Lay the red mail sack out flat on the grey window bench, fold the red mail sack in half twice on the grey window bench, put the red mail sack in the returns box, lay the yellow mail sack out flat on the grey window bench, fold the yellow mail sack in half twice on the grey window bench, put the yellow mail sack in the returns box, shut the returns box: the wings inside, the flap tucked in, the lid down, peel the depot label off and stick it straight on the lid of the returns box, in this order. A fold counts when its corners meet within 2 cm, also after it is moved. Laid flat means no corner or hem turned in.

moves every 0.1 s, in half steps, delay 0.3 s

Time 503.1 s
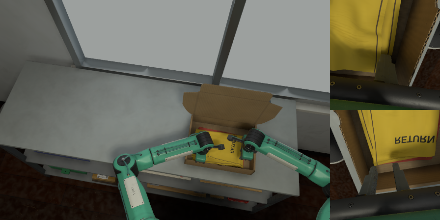C563 R599838359500600500517500599030e677782308 L547858360499600491483491402000e461799331

hold
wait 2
L496498501
L493498505
L489498507
L491498505
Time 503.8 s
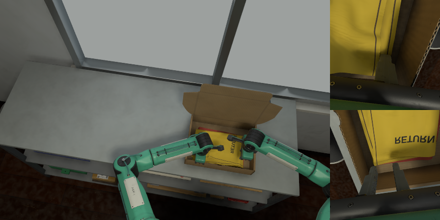C563 R599838359500600500517500599030e677782308 L547860359499600491483491402000e461799331

L494498503
hold
hold
hold
L498498502
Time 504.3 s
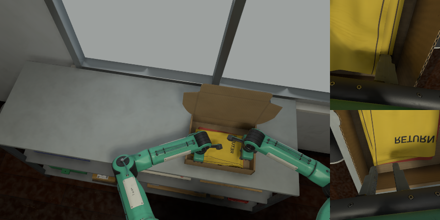C563 R599838359500600500517500599030e677782308 L545860361499600491483491402000e460799331

L497500506
hold
hold
L500498500
hold
L500496498
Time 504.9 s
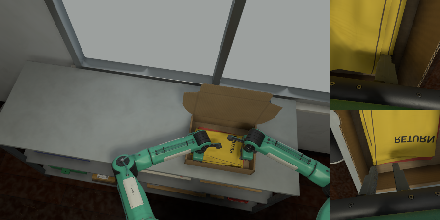C563 R599838359500600500517500599030e677782308 L545860362499600491483491402000e460799331

L499490496502500500500
L498484496504500499500
L497482506508500499500
L497482521510500499500
L499486536510500499500e505484509
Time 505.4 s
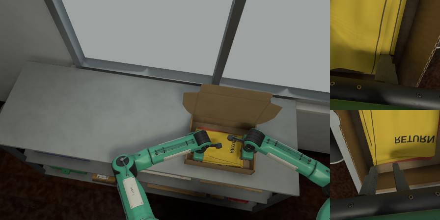C563 R599838359500600500517500599030e677782308 L545858362499600493483493402000e460798331

L500494544
L500504530504500499500
L500512514
L498514502
L500510498
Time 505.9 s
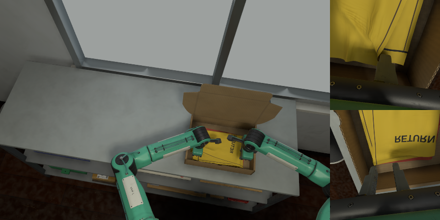C563 R599838359500600500517500599030e677782308 L545856371500600499483499401000e460795332

L500506498
hold
hold
hold
hold
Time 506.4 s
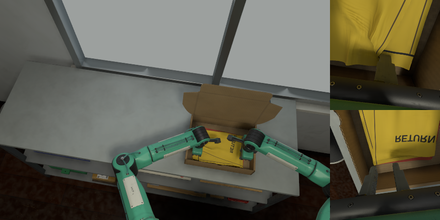C563 R599838359500600500517500599030e677782308 L544859372500600500483500401000e461797332

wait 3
L503498492
L504498483
L505498479
L506498481
hold
L501498496
hold
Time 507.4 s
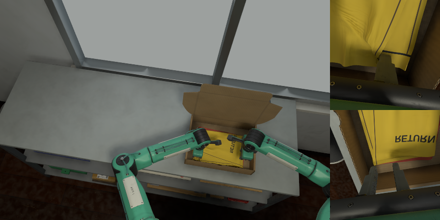C563 R599838359500600500517500599030e677782308 L545859368500600500483500401000e460797331

hold
L500500498
hold
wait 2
L499498504
L495498509
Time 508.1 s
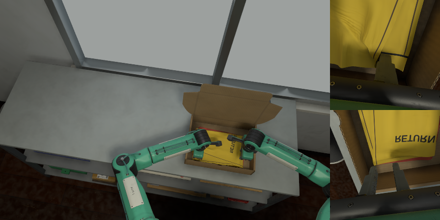C563 R599838359500600500517500599030e677782308 L546859368500600500483500401000e460797331

L493498511
L495498511
L497498506
hold
hold
hold
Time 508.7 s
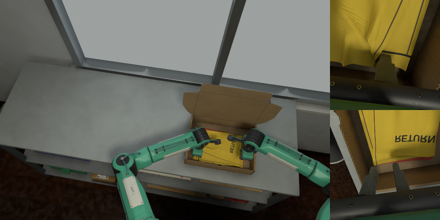C563 R599838359500600500517500599030e677782308 L545859371500600500483500401000e461797332

L501492494
L501484490
L503478479
L507472473
L512460480
L514452496
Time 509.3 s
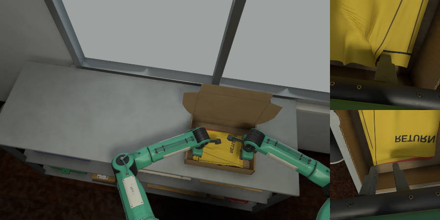C563 R599838359500600500517500599030e677782308 L545857370500600500483500401000e460796332

L514464518
L510482531
L505492522
hold
hold
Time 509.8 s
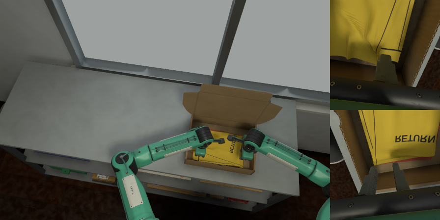C563 R599838359500600500517500599030e677782308 L548848369500600500483500401000e462793334

hold
L494510513
L487524526
L487528524
L492528517
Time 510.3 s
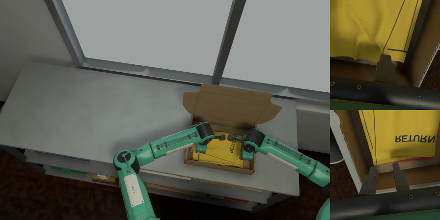C563 R599838359500600500516500599030e677782308 L548848372500600500483500401000e463793334

L497526506
L498524498
L500522498
L500518500
L500508498e504496503
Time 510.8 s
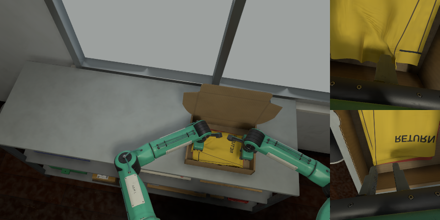C563 R599838359500600500517500599030e677782308 L546856377500600500483500401000e464796333

Le504496503
hold
hold
hold
hold
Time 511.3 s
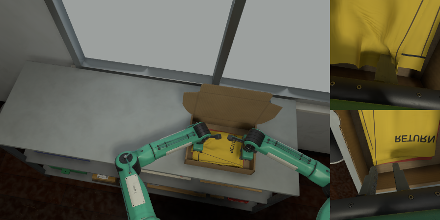C563 R599838359500600500517500599030e677782308 L546859377500600500483500401000e464796333

L500500498
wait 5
L501498492
L504498483
L505498479
L503498479
L504500481
L504500481
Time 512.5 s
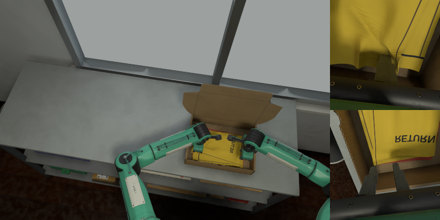C563 R599838359500600500517500599030e677782308 L546859375500600500483500401000e463797333

hold
L501498494
hold
hold
hold
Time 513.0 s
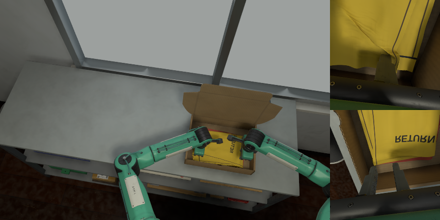C563 R599838359500600500517500599030e677782308 L547859371500600500483500401000e463797332

L502486498
L503472496
L510470485496500501500
L521476473494500501500
L529486458492500501500
L534494449490500501500
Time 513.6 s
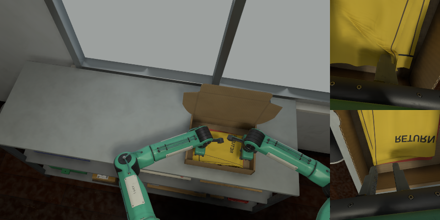C563 R599838359500600500517500599030e677782308 L548855370500600499483499401000e463796333

L529502456492500501500
L522508467494500501500
L512518480
L505524489
L499522496
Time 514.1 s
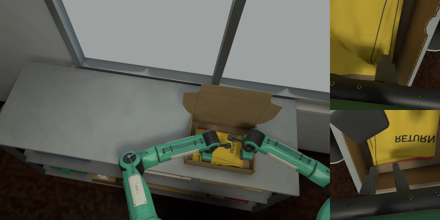C563 R599838359500600500517500599030e677782308 L556854359499600492483492402000e468798334

L500516498
L500508498
hold
hold
hold
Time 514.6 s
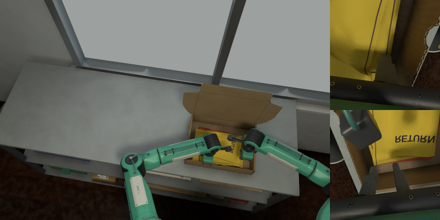C563 R599838359500600500517500599030e677782308 L556859358499600491483491402000e469801333

hold
hold
hold
L500500498
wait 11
L497498504
L492498513
L490498517
L492498515
hold
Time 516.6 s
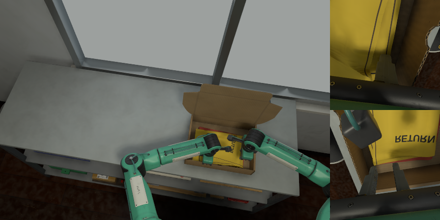C563 R599838359500600500517500599030e677782308 L556860359499600491483491402000e469800333

hold
hold
hold
L498492496
L495484493e497488504
L486478488
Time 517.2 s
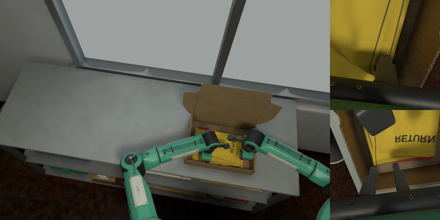C563 R599838359500600500517500599030e677782308 L555860362499600491483491402000e469800333

L476476487
L468488490
L467500496
L478512499
L492516499
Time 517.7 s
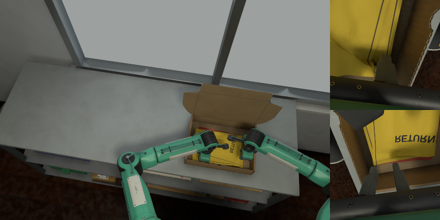C563 R599838359500600500517500599030e677782308 L551855360499600491483491402000e463797332

L498516498
L500512498
L500506498
hold
hold
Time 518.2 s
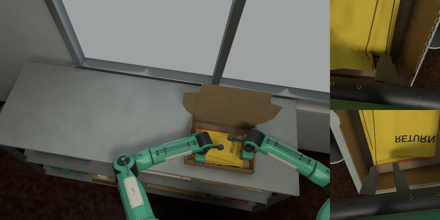C563 R599838359500600500517500599030e677782308 L547859360499600491483491402000e461799331

hold
hold
L500500498
hold
L500500498
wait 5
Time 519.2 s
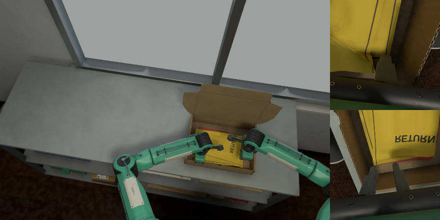C563 R599838359500600500517500599030e677782308 L547860360499600491483491402000e461799331

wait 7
L500498498
hold
hold
hold
hold
hold
L496498501
L490498503
L489498506
L489498506
hold
hold
hold
L499492496
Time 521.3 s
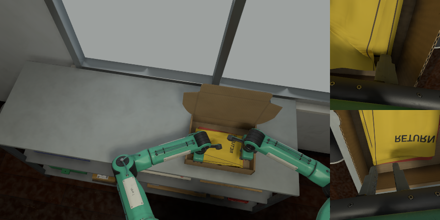C563 R599838359500600500517500599030e677782308 L545860361499600491483491402000e460798330

L499482494
L503468494
L508460497
L513466510506500499500
L521478525510500499500
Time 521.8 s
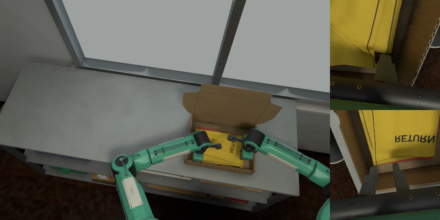C563 R599838359500600500517500599030e677782308 L545856361499600491483491402000e459797331

L522488533512500500500
L520494532512500498500
L511498519
L503498506502500500500
hold
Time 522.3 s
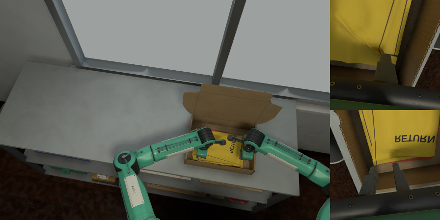C563 R599838359500600500517500599030e677782308 L550851367499600499483499401000e463795334

L499498496
L498500498
L487504506
L477510513
L474516516
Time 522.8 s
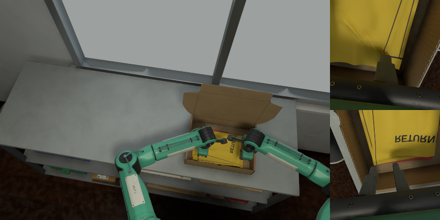C563 R599838359500600500516500599030e677782308 L550851368500600500483500401000e464795334

L477520511
L489522506
L496520501
L500516498
L500510498
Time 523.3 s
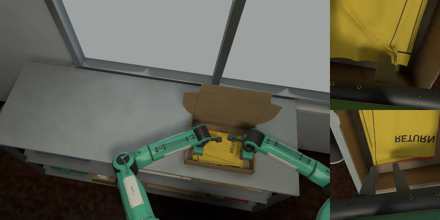C563 R599838359500600500517500599030e677782308 L545856372500600500483500401000e461796332

hold
hold
L500498498
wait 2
L499498492
L498498484
L498500482e496496501
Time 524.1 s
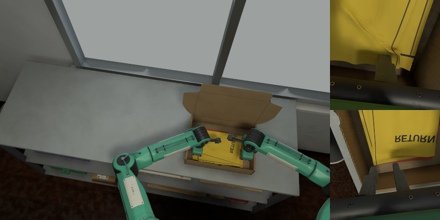C563 R599838359500600500517500599030e677782308 L545859372500600500483500401000e461797332

L498500482
L500498482
L500498484
L499498490
hold
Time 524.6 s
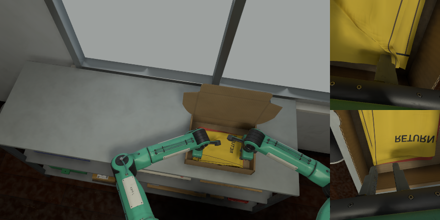C563 R599838359500600500517500599030e677782308 L544859368500600500483500401000e459797331

hold
hold
L502488498
L501480496
L498478488496500501500
L495482480492500501500
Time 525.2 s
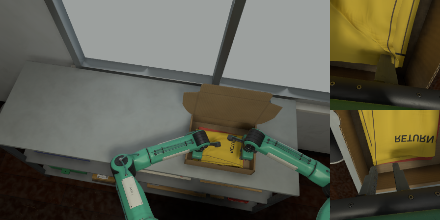C563 R599838359500600500517500599030e677782308 L544858367500600500483500401000e459797331

L494490472488500502500
L494500469486500502500
L497510478490500501500
L499516490
L499518496498500500500
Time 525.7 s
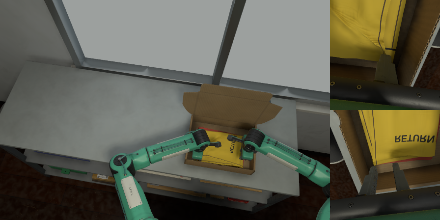C563 R599838359500600500517500599030e677782308 L543855362499600492483492402000e458796331

L500514498
hold
hold
hold
L500500498
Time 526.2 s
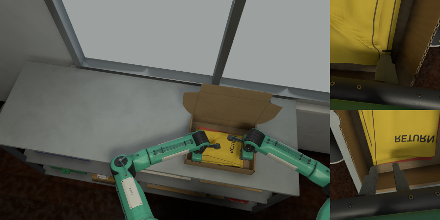C563 R599838359500600500517500599030e677782308 L543859360498599489483489402000e459798330

L500504498
L499506496
L499506496
L500508498
hold
L499506496
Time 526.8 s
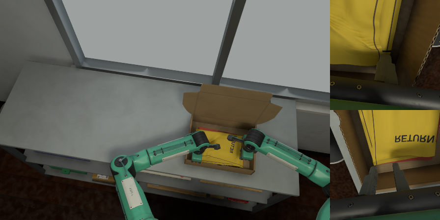C563 R599838359500600500517500599030e677782308 L543860360498599490483490402000e459798330

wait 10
L499504496
hold
L499506496
hold
hold
hold
hold
hold
hold
L500490498
L500482498
L502474498
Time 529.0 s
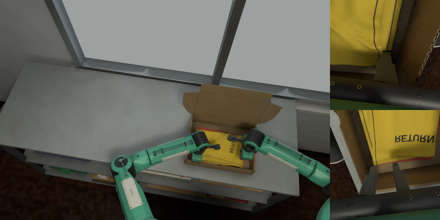C563 R599838359500600500517500599030e677782308 L543860360498599490483490402000e459799330

L508464497502500500500
L522458497508500499500
L536458497512500498500
L540462497512500498500
L534468496510500499500
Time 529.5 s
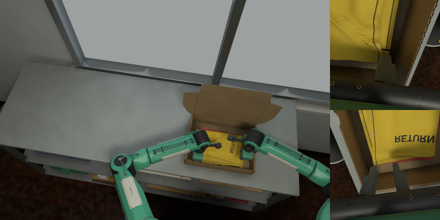C563 R599838359500600500517500599030e677782308 L545853360499600492483492402000e459796331

L520482497506500499500
hold
hold
hold
hold
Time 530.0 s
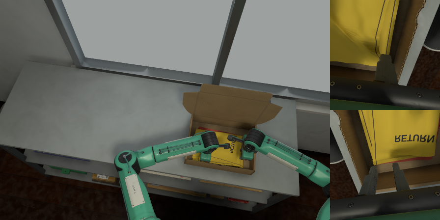C563 R599838359500600500517500599030e677782308 L552846360500600499483499401000e464794334

L499494506
L499492520500500500510
L497486539502500500507
L495484553502500500516
L494480559
